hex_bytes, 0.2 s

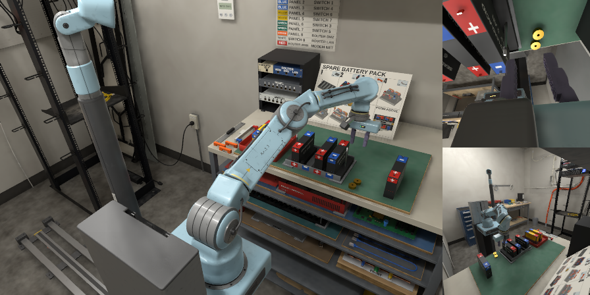R 443 675 1022, -9 99 -13, 80 -1 -60, 35. Base. Camera 836, -5 54 84, 100 9 0

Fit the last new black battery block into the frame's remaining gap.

7D694C8247FF8487FF761800800800
